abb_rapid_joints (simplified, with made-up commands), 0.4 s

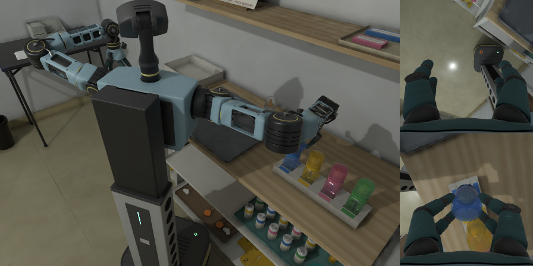R joints 70 132 -84 114 114 -69 25, 239 -538 171, 21 19 -96, 67 -74 0, 38, tips 19 -26 130, 19 27 131, -19 28 131, -19 -26 131. L joints 21 105 -2 128 -66 96 -53, 329 341 289, 0 0 -100, 0 -100 0, 112, tips 19 66 131, 19 -66 131, -19 -66 131, -19 66 131. Torso joints 721. Base. Camera -681 -446 893, 73 27 -62, 34 -94 0
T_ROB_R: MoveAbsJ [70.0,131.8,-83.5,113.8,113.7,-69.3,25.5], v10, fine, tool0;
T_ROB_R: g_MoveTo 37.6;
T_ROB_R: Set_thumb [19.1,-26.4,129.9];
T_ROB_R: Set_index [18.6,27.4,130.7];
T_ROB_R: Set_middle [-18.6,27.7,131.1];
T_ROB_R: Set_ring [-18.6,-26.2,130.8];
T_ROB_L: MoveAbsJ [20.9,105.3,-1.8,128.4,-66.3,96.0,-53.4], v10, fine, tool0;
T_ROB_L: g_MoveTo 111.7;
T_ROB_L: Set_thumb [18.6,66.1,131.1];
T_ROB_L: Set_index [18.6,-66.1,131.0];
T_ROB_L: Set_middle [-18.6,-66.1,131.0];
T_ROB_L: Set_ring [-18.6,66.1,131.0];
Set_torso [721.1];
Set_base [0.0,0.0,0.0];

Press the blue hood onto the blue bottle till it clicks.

T_ROB_R: MoveAbsJ [69.0,130.7,-82.4,114.9,112.5,-69.1,28.0], v20, fine, tool0;
T_ROB_R: g_MoveTo 22.6;
T_ROB_R: Set_thumb [18.3,-2.1,121.4];
T_ROB_R: Set_index [18.6,-10.5,113.0];
T_ROB_R: Set_middle [-18.6,-11.1,113.0];
T_ROB_R: Set_ring [-18.6,11.4,113.1];
Set_base [-0.1,0.0,0.0];
